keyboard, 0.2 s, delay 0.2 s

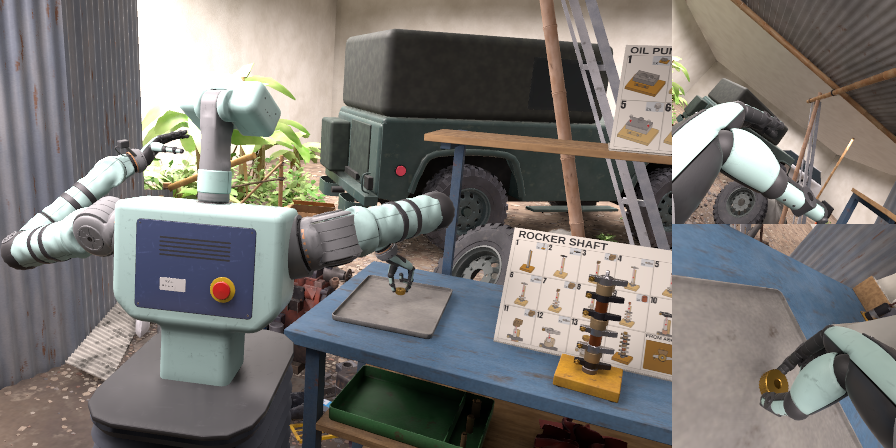R 217 589 1518, 0 100 0, 99 0 12, 13, tips 12 21 104, 12 56 105, 6 36 55. L -411 203 1546, 99 -15 7, 12 37 -92, 81, tips 13 10 103, 18 -89 104, 3 -89 105. Base. Camera 633, 1 26 97, 100 -5 0

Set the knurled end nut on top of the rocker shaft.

R> d27 r20 s32 e2 x13 middle 0 1 -1
